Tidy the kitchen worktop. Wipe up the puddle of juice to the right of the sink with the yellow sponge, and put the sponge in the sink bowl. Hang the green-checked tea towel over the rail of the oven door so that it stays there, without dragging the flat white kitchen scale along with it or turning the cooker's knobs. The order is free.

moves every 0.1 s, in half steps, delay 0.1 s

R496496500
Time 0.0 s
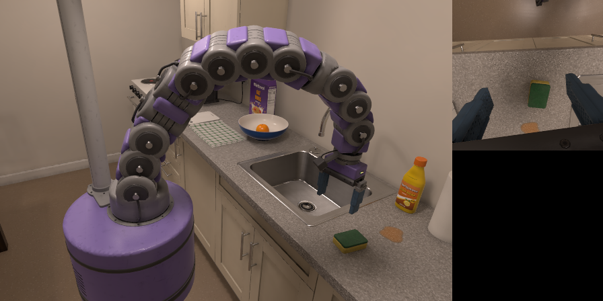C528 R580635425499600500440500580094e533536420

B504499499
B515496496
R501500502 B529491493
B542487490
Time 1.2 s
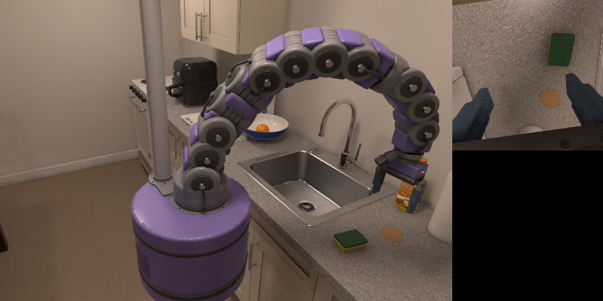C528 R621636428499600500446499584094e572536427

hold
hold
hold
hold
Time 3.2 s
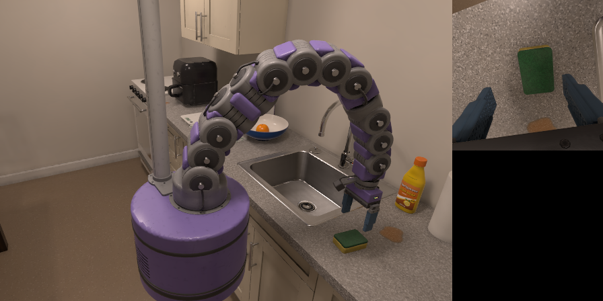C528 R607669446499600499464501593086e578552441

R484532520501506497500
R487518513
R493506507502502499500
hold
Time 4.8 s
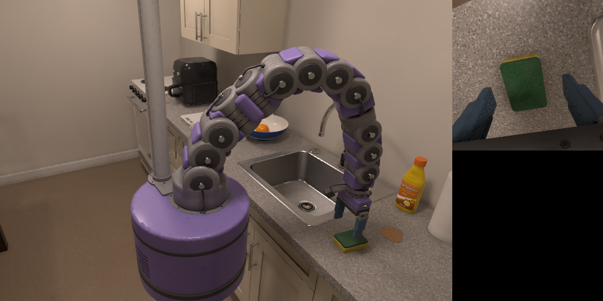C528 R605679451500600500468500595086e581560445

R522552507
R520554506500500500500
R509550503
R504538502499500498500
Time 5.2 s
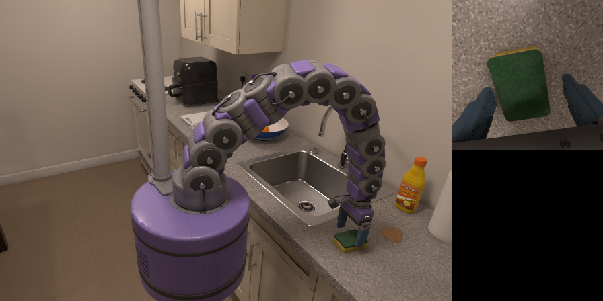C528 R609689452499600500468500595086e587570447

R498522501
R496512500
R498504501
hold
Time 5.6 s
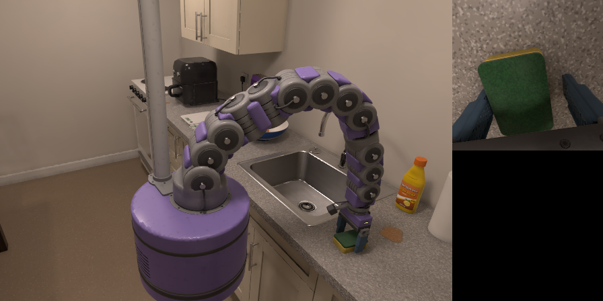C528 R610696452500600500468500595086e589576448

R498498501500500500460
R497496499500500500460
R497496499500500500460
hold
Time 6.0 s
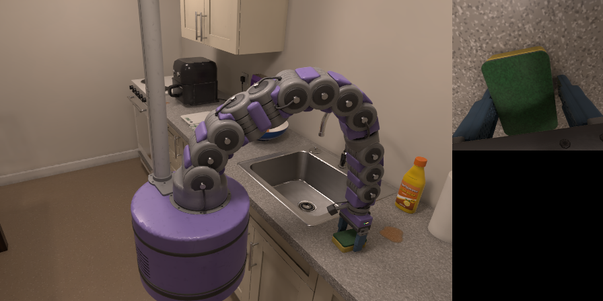C528 R610696452500600500468500595069e590576448

hold
R498498501
hold
R498498501500500500495
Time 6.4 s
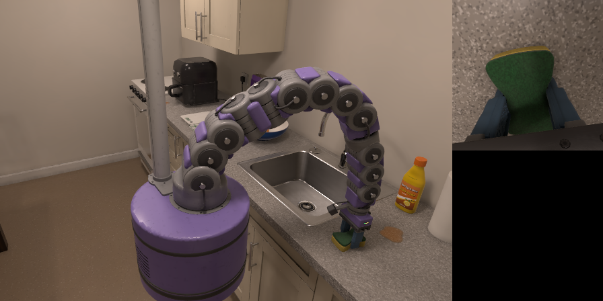C528 R610696452499600500468500595045e590576448

hold
hold
R499488503
R505478504
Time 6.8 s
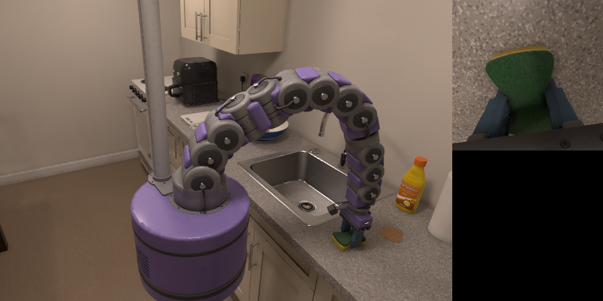C528 R610696452499600500468500595043e590576448

R516470506499498498496
R532466508500496500509
R545470511500496500500
R534484509
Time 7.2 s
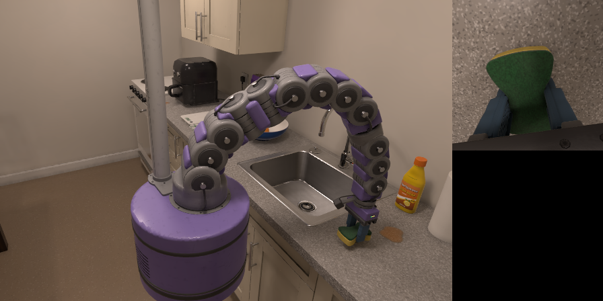C528 R616689454500600500467500594042e590573449

hold
hold
R525494505500496500500
R555492512500494500500
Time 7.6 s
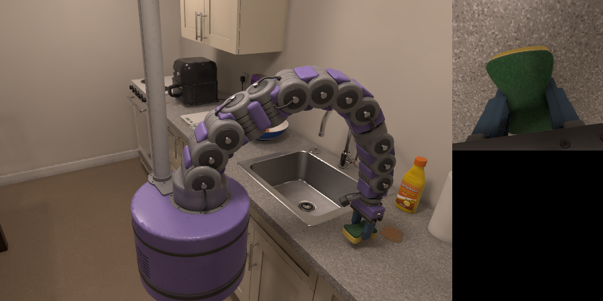C528 R619689455500600500466500594044e591573449

R566492514500492500497
R566492514501492497500
R576494515501490497500
R590498518501490497500
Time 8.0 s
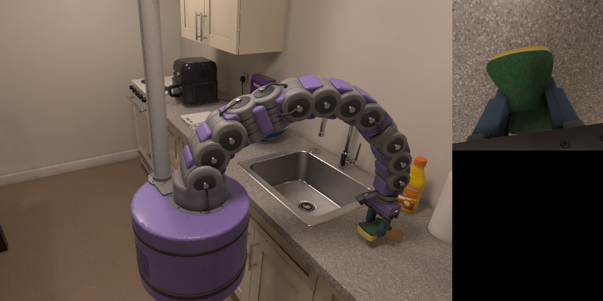C528 R635688457499600500460499592044e596577452

R587504517501490497500
R576508515500492496500
R555514512500494496500
R537520509501494497500
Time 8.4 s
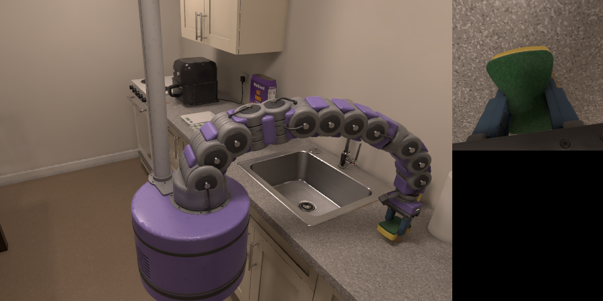C528 R653689461499600500454499589044e604589456

R520522506
R504524502
R498516501499500498500
R497508502
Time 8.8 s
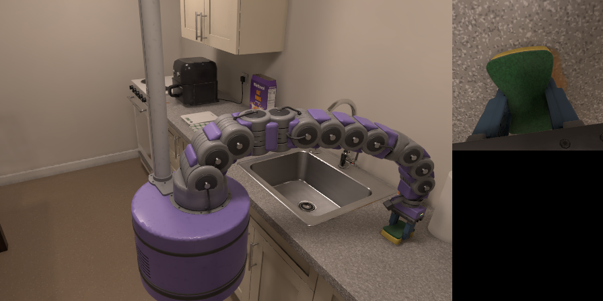C528 R657695462500600500452499588044e607599458

hold
hold
R497498499
hold
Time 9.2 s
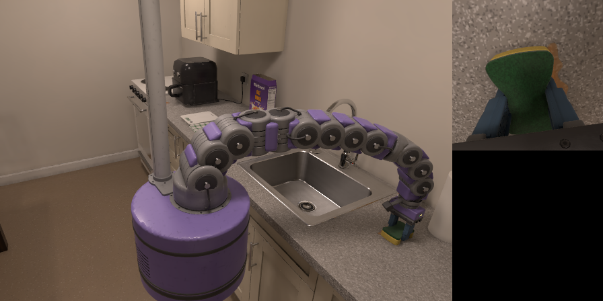C528 R657696462500600500452500588044e607600458

hold
hold
R499498503
R500498507
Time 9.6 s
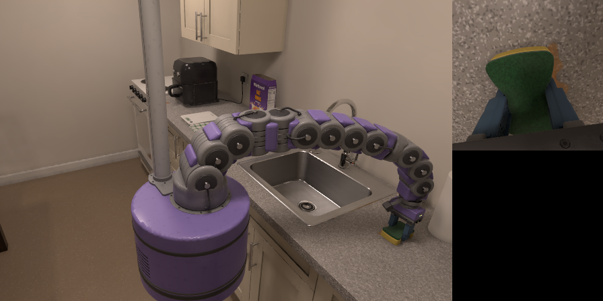C528 R657696462500600500452500588044e607600458

R499500513
R499500520
R497500528
R491500534
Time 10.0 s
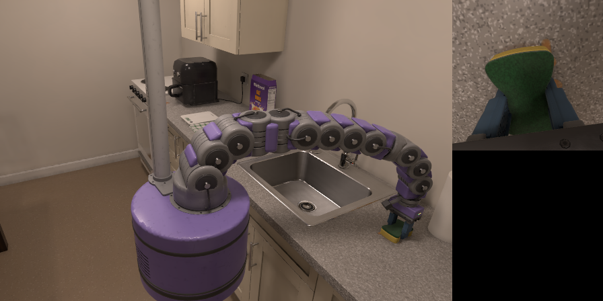C528 R657696465500600500452500588044e607601460

R484500534
R477500531
R471500521
R470500510
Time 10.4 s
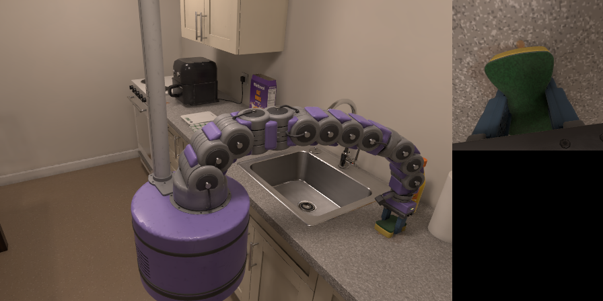C528 R655696471500600500452500588044e606599464

R477500494
R484500479
R497500469
R507500462
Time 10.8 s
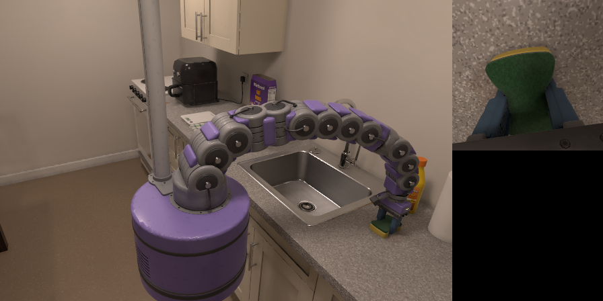C528 R650696470500600500452500588044e604595464

R516500466
R525500472
R526500485
R522500498
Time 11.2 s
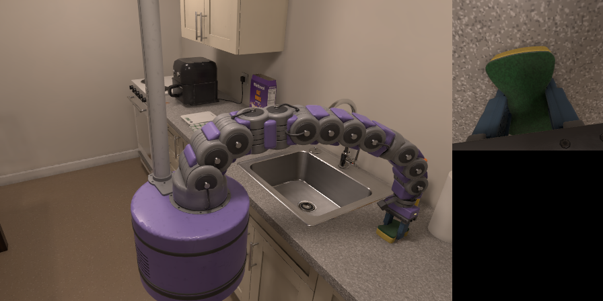C528 R654696464500600500452500588044e606598459

R518500512
R507500526
R494500535
R485500536
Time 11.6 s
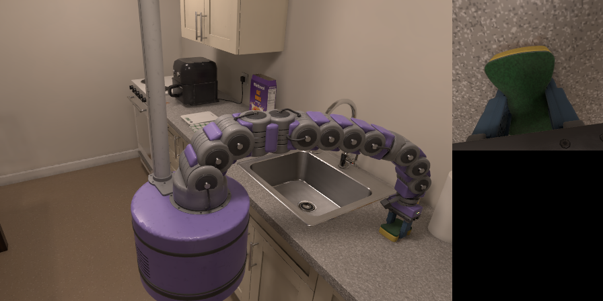C528 R657696467500600500452500588044e607602461

R476500532
R469500530
R469500530
R471500528
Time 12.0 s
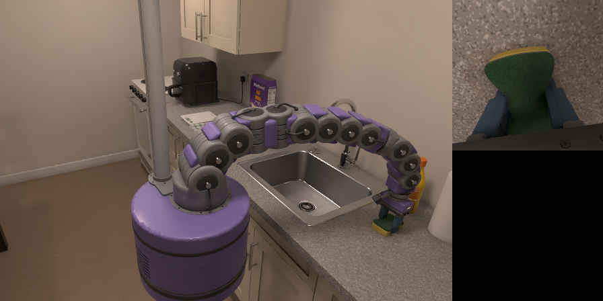C528 R652696473500600500452500588044e605598465

R472500530
R475500535
R478500536
R481500534
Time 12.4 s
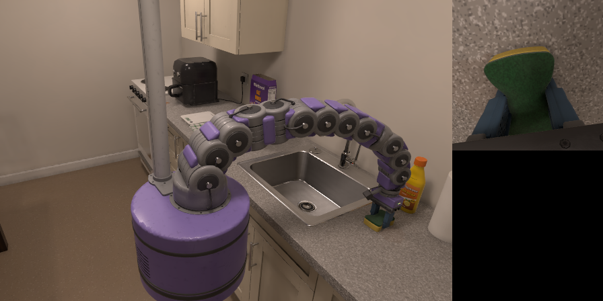C528 R647696479500600500452500588044e603595470

R484500527
R489500519
R493500512
hold
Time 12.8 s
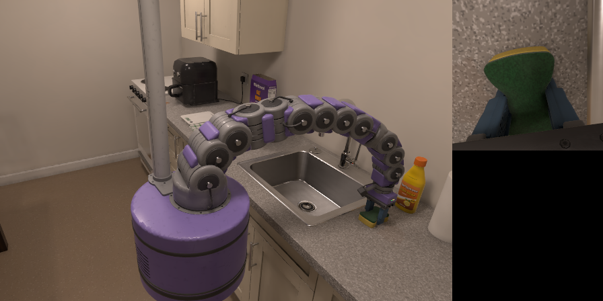C528 R645696484500600500452501588044e601594473

hold
R493488507
R489476512
R479462523
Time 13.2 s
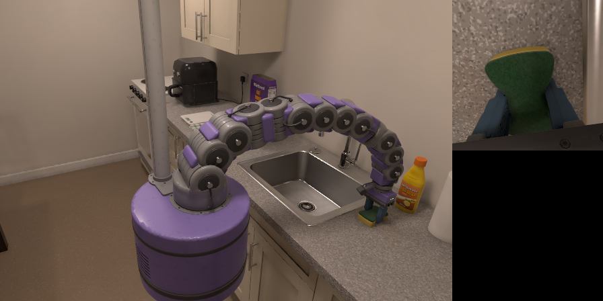C528 R644695485500600500452500588044e601593474

R466456532
R452458548
R444464560
R431480571500500500500
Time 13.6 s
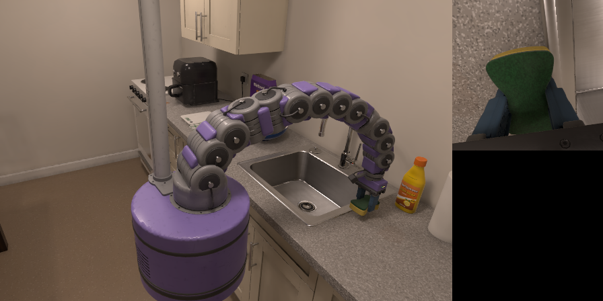C528 R636687493500600500452500588044e596583478

R427488578
R422496579
R427498578
R426498577
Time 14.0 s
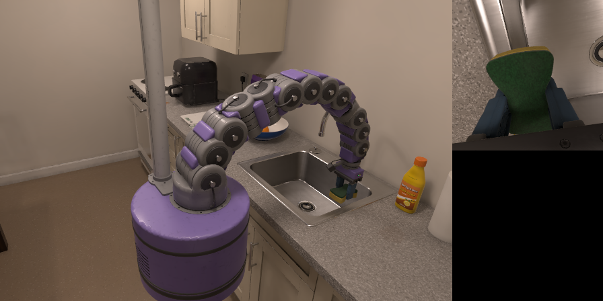C528 R621686510501600500452501588044e587577490

R428502573
R439516564
R454538547
R470564527
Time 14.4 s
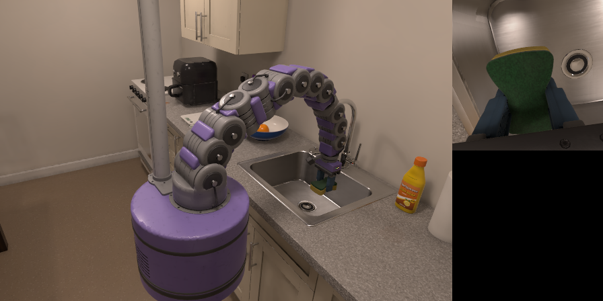C528 R608688523501600499452501588044e577576503

R484582513
R492596503
R499602498
R501602497
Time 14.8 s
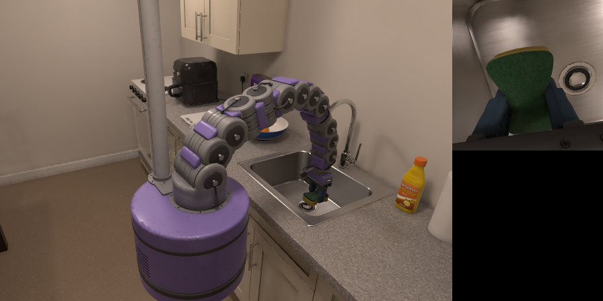C528 R603705527500600499452501588044e578591509

R500598496
R498588494
R504574495
R501556494
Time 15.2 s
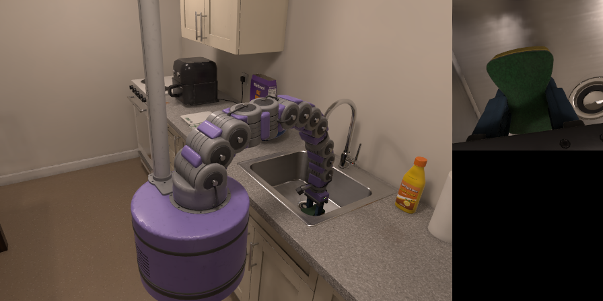C528 R603729528500600499452501588044e580611510

R502536496
R501522497
R501512497
hold
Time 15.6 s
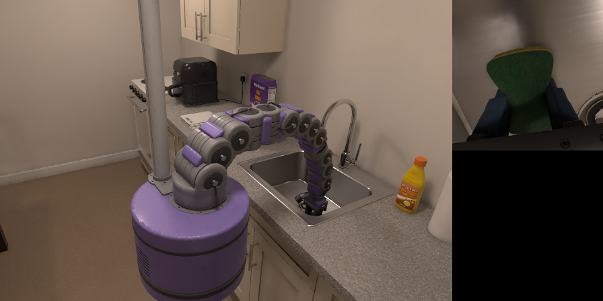C528 R603737527500600499452501588044e581621510

hold
hold
hold
hold
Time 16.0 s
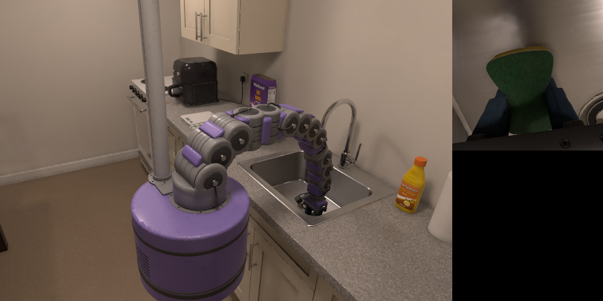C528 R603737527500600500452500588044e581621510

R501498497
R502498496
R502496496
hold
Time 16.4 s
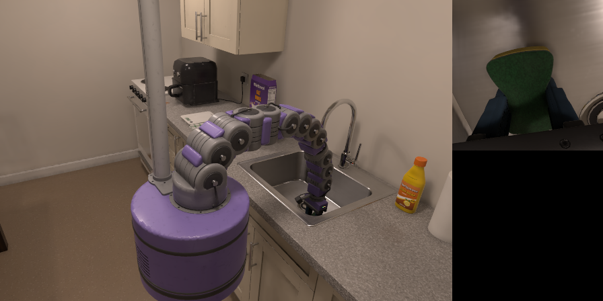C528 R604737527500600500452500588044e581621509

hold
hold
R501498497500500500531
hold
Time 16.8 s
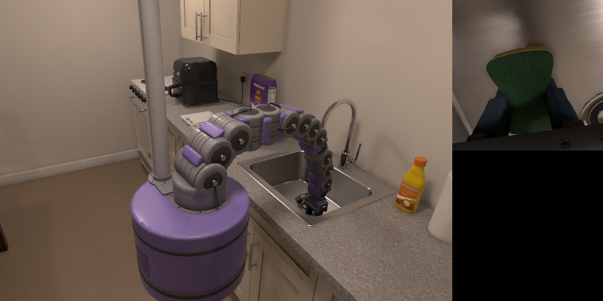C528 R604737527500600500452500588044e581621509

R499496498
hold
hold
hold
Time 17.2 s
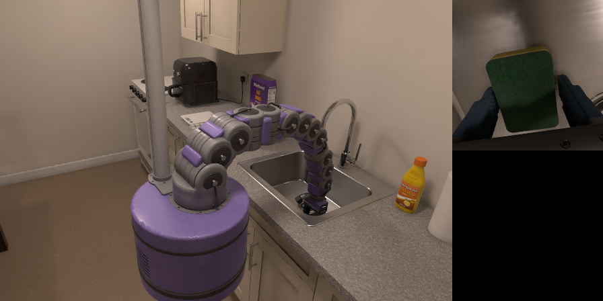C528 R604737527500600500452501588075e581621509

R499492498
R499480498
R499462498
R498442497
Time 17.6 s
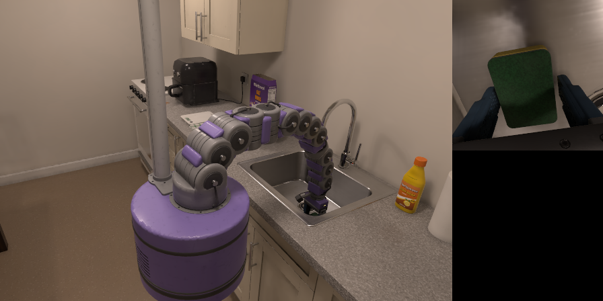C528 R604736527501600500452501588075e581619509

R495422496
R495404496
R495398496
R492398498
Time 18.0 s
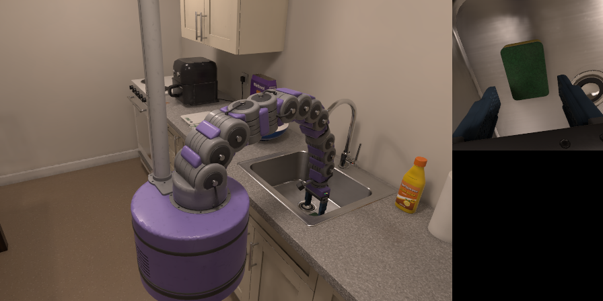C528 R603717527501600500452500588075e579604509

R482404505
R467414512
R448424519499500503500
R430434529
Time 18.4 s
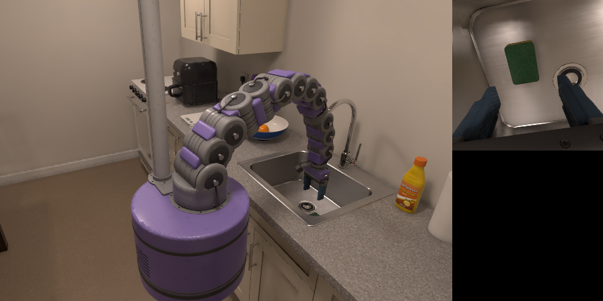C528 R599700528501600500452500588075e574585509

R420442535
R416450536
R415448538
R412448538
